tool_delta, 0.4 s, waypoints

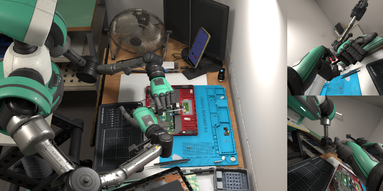R -106 1109 1066, -39 69 60, -25 -71 65, 0, tips 54 100 77, 23 46 56, 5 45 53, -13 42 46, -29 41 43. L -2 1071 1043, 9 82 -56, -15 57 81, 5, tips 18 -31 107, 18 -60 108, 6 -43 74, -10 -40 66, -22 -39 60. Base. Camera 1246, -4 68 73, 100 6 0

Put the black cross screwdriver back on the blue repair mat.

Rt501500500i500502499m500503499r500502499l500501500 L500500500500500500495t500496500i501507500m500500500r500500499l501500499 B500500500
